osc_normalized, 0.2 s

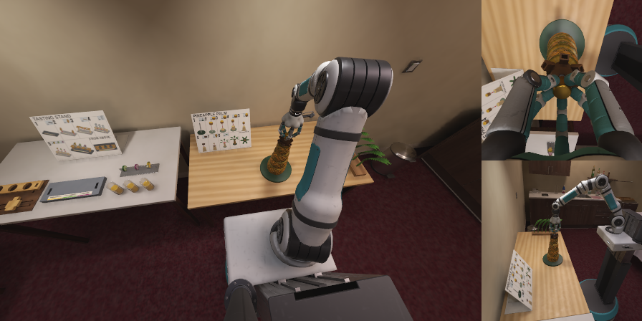R 579 -166 1130, 0 0 -100, -63 78 0, 23, tips 0 -19 146, 19 -6 147, 12 16 147, -11 16 146, -18 -6 146. Base. Camera 13 176 1786, 55 -8 -83, -14 -99 0

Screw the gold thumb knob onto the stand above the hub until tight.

[0.001, -0.002, -0.028, 0.000, 0.000, 0.000, 0.89, 0.000, 0.000, 0.000, 0.000, 0.000, 0.000, 0.000, 0.000, 0.000, 0.000, 0.000, 0.000, 0.000, 0.000, 0.000, 0.000, 0.000, 0.000]
